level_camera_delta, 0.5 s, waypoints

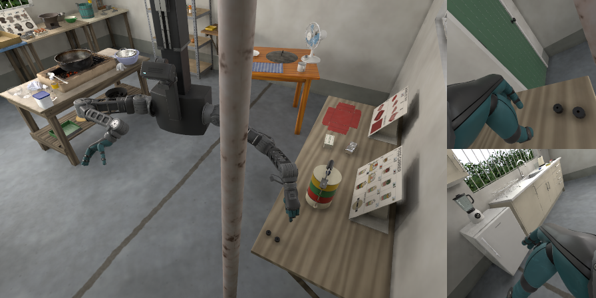R -662 922 943, -4 55 -83, -98 12 13, 96, tips 15 -12 123, 21 106 124, 4 106 125, -13 107 122. L 312 1087 737, 8 99 -15, -6 15 99, 25, tips 15 -19 124, 15 -74 125, 6 -43 75, -10 -40 66. Base. Camera 1219, 0 66 75, 100 1 0

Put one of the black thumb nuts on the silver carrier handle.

R500500500 L452580446518532507499t500500500i500500500m500500500r500500500 B500500500
